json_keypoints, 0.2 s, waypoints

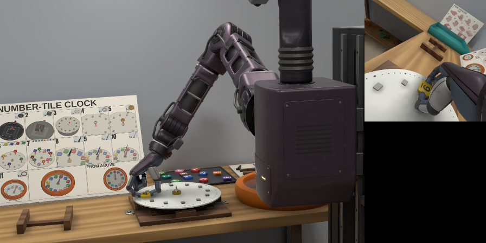R 328 -414 817, -4 20 -98, 100 9 -3, 12, tips 15 22 90, 14 56 91, 5 38 52, -9 36 47, -18 35 43. Base. Camera 391 1105 1276, -11 -98 -17, -99 12 -4
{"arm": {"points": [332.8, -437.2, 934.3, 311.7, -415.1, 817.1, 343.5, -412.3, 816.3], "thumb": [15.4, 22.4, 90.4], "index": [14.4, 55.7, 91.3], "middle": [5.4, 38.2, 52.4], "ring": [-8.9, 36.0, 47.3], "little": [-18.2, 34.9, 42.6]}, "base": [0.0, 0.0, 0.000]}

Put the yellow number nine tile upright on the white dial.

{"arm": {"points": [332.7, -437.3, 934.4, 312.7, -415.1, 817.2, 342.5, -412.5, 816.4], "thumb": [16.4, 22.4, 90.4], "index": [14.4, 54.7, 91.3], "ring": [-9.1, 36.2, 47.2], "little": [-17.4, 34.2, 43.2]}, "base": [0.0, -0.1, 0.000]}
